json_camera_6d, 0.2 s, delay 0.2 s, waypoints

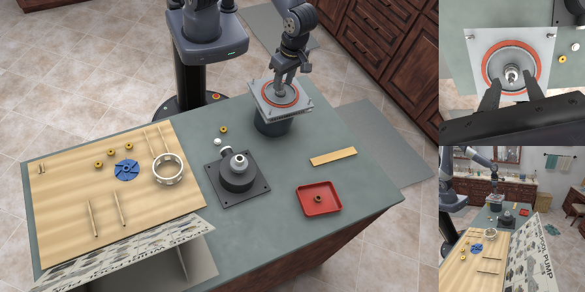R 198 -196 1011, -3 56 83, -81 47 -35, 40. Base. Camera 1782, 3 -55 -83
{"arm": {"position": [0.198, -0.196, 1.011], "rotation": [0.580, 0.688, -0.436, -0.814, 0.466, -0.346], "gripper": 0.040}, "base": [0.000, 0.000, 0.000]}

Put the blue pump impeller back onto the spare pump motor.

{"arm": {"position": [0.194, -0.212, 0.985], "rotation": [0.579, 0.691, -0.433, -0.814, 0.465, -0.347], "gripper": 0.040}, "base": [0.000, 0.000, 0.000]}
